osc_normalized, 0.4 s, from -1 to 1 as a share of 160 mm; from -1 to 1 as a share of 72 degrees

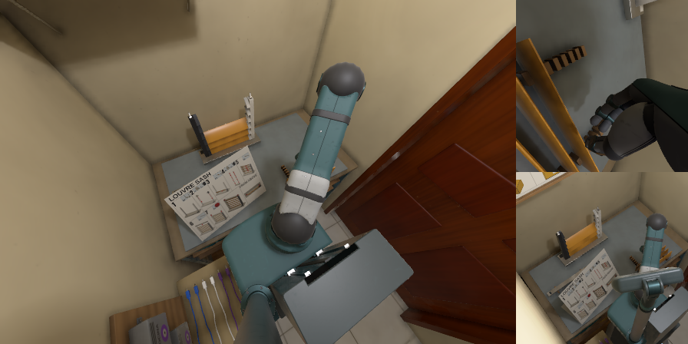R 321 -352 897, -25 -55 -80, 96 -3 -28, 15, tips 15 32 124, 24 62 126, 6 62 125. Base. Camera -1 139 1695, 45 -25 -86, -49 -87 0

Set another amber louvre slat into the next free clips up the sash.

[-0.068, -0.043, -0.022, -0.011, 0.004, -0.005, 0.69, 0.000, 0.000, 0.000, 0.000, 0.000, 0.000, 0.000, 0.000, 0.000, 0.000, 0.000, 0.000]
